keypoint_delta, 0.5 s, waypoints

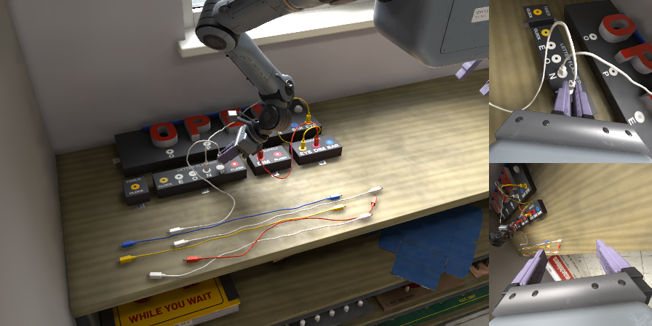R 635 658 1193, -53 85 -5, 84 53 12, 94. L -62 857 1117, -69 72 12, 17 0 99, 11. Base. Camera 897, 0 62 79, 100 0 0

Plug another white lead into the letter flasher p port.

R500500500 L501507500498500489502499510 B500500500
